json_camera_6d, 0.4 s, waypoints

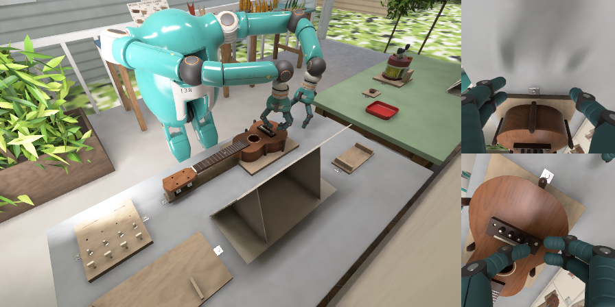R 182 -104 908, 3 73 68, 93 23 -29, 16, tips 0 -19 133, 12 15 131, -12 14 130. L 294 -155 1017, -21 82 54, 58 55 -60, 89, tips 0 54 145, 12 -53 147, -12 -53 147. Base. Camera 646, -3 -73 -68
{"right": {"position": [0.182, -0.104, 0.908], "rotation": [0.365, -0.641, 0.675, 0.930, 0.228, -0.287], "gripper": 0.016, "thumb": [0.000, -0.019, 0.133], "index": [0.012, 0.015, 0.131], "middle": [-0.012, 0.014, 0.130]}, "left": {"position": [0.294, -0.155, 1.017], "rotation": [0.788, -0.190, 0.585, 0.580, 0.547, -0.604], "gripper": 0.089, "thumb": [0.000, 0.054, 0.145], "index": [0.012, -0.053, 0.147], "middle": [-0.012, -0.053, 0.147]}, "base": [0.000, 0.000, 0.000]}

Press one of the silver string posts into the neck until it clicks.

{"right": {"position": [0.182, -0.109, 0.903], "rotation": [0.365, -0.642, 0.674, 0.931, 0.228, -0.287], "gripper": 0.013, "thumb": [0.000, -0.016, 0.129], "index": [0.012, 0.014, 0.131], "middle": [-0.012, 0.014, 0.130]}, "left": {"position": [0.294, -0.154, 1.018], "rotation": [0.788, -0.190, 0.585, 0.580, 0.548, -0.603], "gripper": 0.089, "thumb": [0.000, 0.054, 0.145], "index": [0.012, -0.053, 0.147], "middle": [-0.012, -0.053, 0.147]}, "base": [0.000, 0.000, 0.000]}
